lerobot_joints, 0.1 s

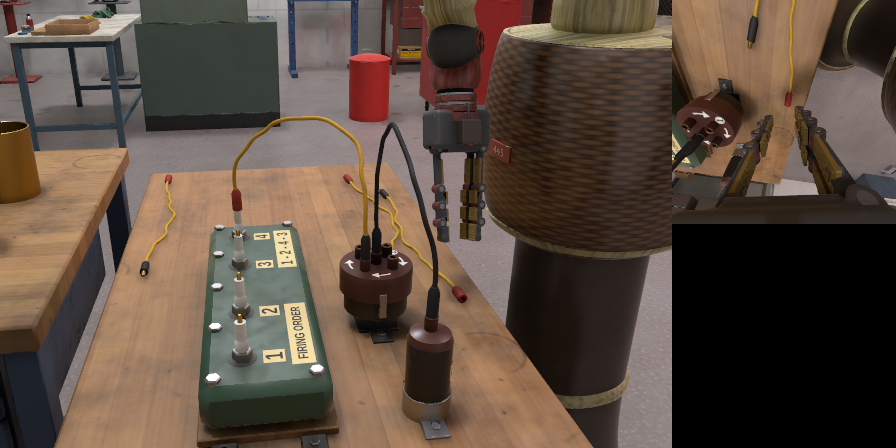R joints -2 30 44 121 138 26 130, 327 95 115, 7 29 -95, -100 -1 -8, 34. Torso joints 465. Base. Camera 803 908 512, -30 -87 -39, -95 32 0
{"j1.pos": -2.2, "j2.pos": 29.9, "j3.pos": 44.4, "j4.pos": 120.5, "j5.pos": 138.1, "j6.pos": 26.1, "j7.pos": 130.4, "grip.pos": 26, "t1.pos": 465.0, "forward.pos": 0.0, "left.pos": 0.0, "turn_left.pos": 0.0}

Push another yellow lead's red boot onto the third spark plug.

{"j1.pos": -6.4, "j2.pos": 34.4, "j3.pos": 43.1, "j4.pos": 118.7, "j5.pos": 140.6, "j6.pos": 25.4, "j7.pos": 138.9, "grip.pos": 26, "t1.pos": 464.9, "forward.pos": 0.1, "left.pos": 0.1, "turn_left.pos": 0.0}
